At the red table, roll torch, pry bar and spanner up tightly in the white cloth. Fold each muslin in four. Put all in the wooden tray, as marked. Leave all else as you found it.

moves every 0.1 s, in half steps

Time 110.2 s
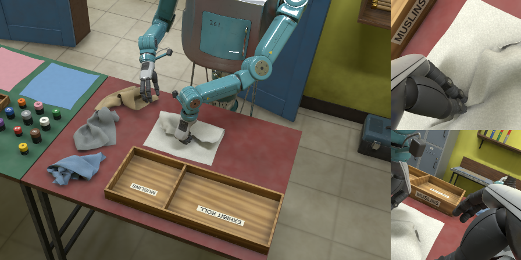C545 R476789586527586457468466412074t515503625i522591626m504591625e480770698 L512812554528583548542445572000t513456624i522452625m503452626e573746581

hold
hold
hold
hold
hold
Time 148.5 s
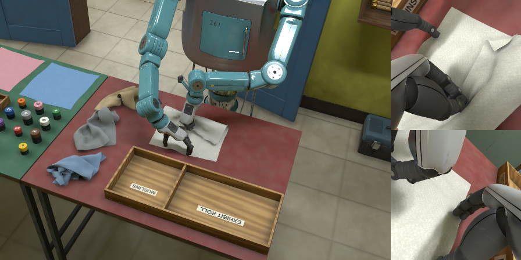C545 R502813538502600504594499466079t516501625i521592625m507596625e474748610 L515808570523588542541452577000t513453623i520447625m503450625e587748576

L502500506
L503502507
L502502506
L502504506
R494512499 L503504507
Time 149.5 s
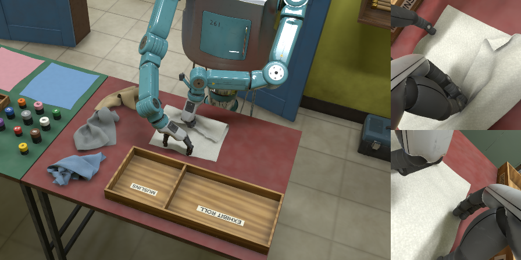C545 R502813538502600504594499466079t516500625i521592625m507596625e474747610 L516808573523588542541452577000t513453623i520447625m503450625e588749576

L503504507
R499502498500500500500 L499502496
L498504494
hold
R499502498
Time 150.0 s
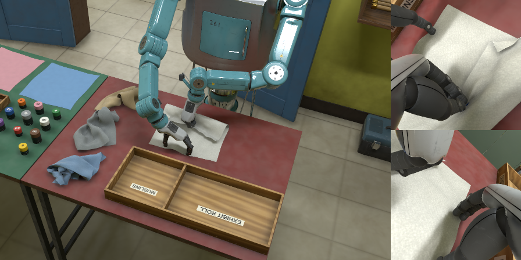C545 R502813539503600503594499466078t516500625i521592625m506595625e474748610 L516808573523588542541452577000t513453623i520447625m503450625e588749576

hold
hold
hold
L500502500
R499502498i500501500 L500504500
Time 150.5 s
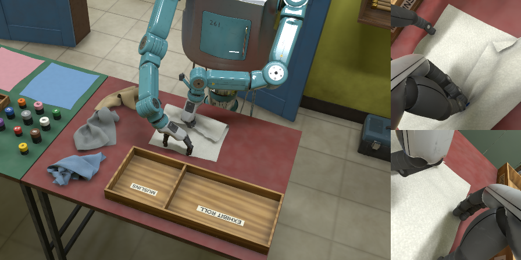C545 R502813539503600504594499466078t515500625i521592625m506595625e474748610 L516808573523588542541452577000t513453623i520447625m503450625e588749576

hold
R500500500500502503500m499500500
R500498500498502504500t500506500i500496500m499498500
R501498502t500514501i500491501m499495500
R501498502498502501500t501521500i499486500m500493500
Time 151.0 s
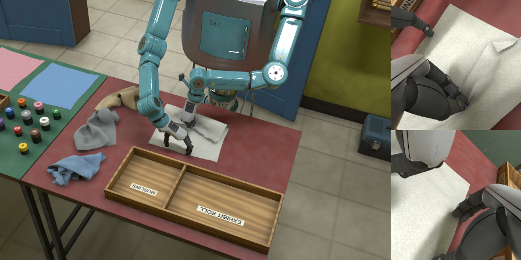C545 R502812539501600503594500466066t515509625i521587626m504591625e473749611 L516808573523588542541452577000t513453623i520447625m503450625e588749576

R501498502498502501500t500498500i500501500m500499500
Rt500494499i500502499m500497500
R501500502498500501500t499500499i500498499m500495499
R501500502498500501500t500511498i500490499m500493499
R501500502498500501500t500499500i500499500m500499500
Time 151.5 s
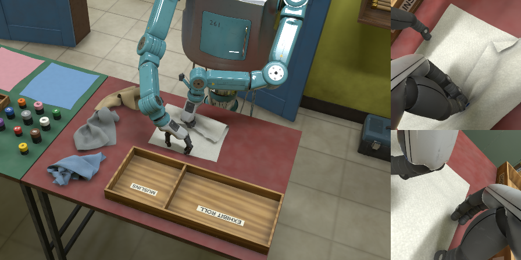C545 R502812539500600501594501465051t515516624i521579625m504584625e472750613 L516808573523588542541452577000t513453623i520447625m503450625e588749576

Rt500499500i500499500m500500501
R498502501498500501500t500495500i500503500m500498500
R498506501t500499500m500497500
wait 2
R500502500
hold
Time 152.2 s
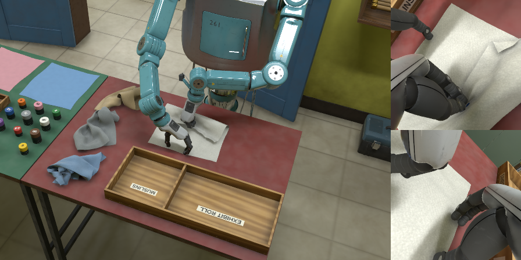C545 R502813539499600500594501465056t515511624i521582625m504582625e472751613 L516808573523588542541452577000t513453623i520447625m503450625e588749576

hold
Rm499500500
R500504500
R500506500
Rm500500501
R500508500
Ri501501501
Rt500502500i500499500
Rt500506500i500496500m500499500
R498508501t500510500i500494500m500497500
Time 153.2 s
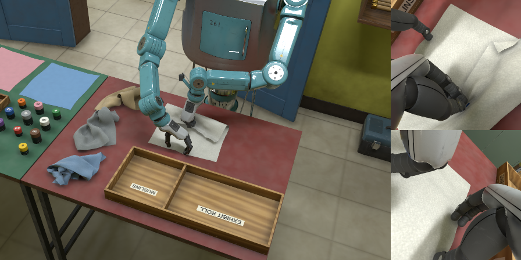C545 R502813539500600500594500465054t515512624i521581625m504581625e472751613 L516808573523588542541452577000t513453623i520447625m503450625e588749576

Rt500510499
Rt500511499i500493500m500496500
Rt500507499m500497500
Rt500503500m500497500
Rt500498500i500498500m500499500
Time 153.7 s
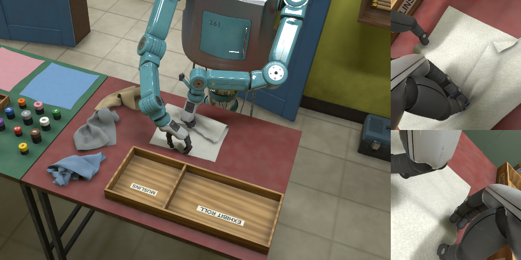C545 R503813539500600500594500465038t516523624i521576625m504576625e472751613 L516808573523588542541452577000t513453623i520447625m503450625e588749576

Rt500494501i500501500m500501500
Rt499493500i500502500m500502500
hold
Rt500496500
Rt500500501i500499500m500500501
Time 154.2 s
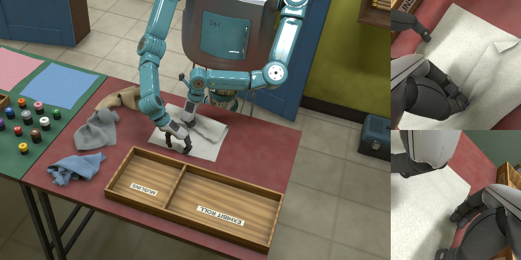C545 R502813539500600500594500465047t515516624i521577625m504577625e472751613 L516808573523588542541452577000t513453623i520447625m503450625e588749576

Rt500503500
Rt500507500i500497500m500499500
Rt501511498i500494499m500497499
Rt501513498i500491499m500496499
Rt501511498m500496499
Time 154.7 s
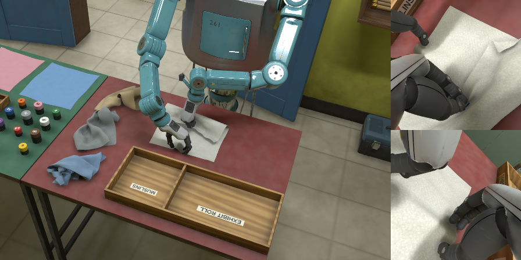C545 R503813539500600500594500465031t516527623i521572624m505573624e472751613 L516808573523588542541452577000t513453623i520447625m503450625e588749576

Rt500510498i499492499m500496499
Rt500505499m500497500
R497508500m500497501
Rt499499501i500498500
Rt499500500i500497500m500498500
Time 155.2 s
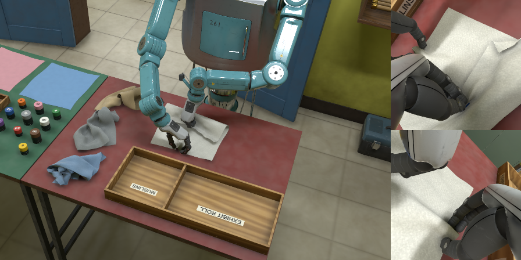C545 R503813539500600500594500465022t516532622i521567624m505569624e472751613 L516808573523588542541452577000t513453623i520447625m503450625e588749576

Rt499500501
R496508501t500503500i500496500m500498500
hold
Rt500507498i500494499m500497500
Rm500497499
Rt500509497i499493498m500496499
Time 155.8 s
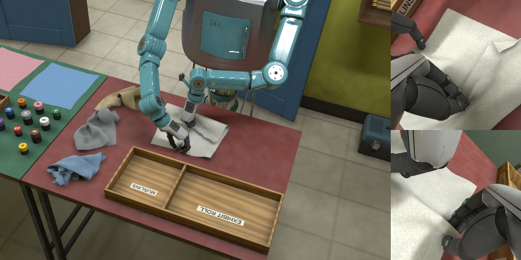C545 R503813539500600500594500465013t516537622i521563624m505565624e472751613 L516808573523588542541452577000t513453623i520447625m503450625e588749576

Ri499494499
R497508500t501508498i499493499m500497500
Rt501507498i500494499m500497500
Rt501507498i500493499m500497500
Rm500497500
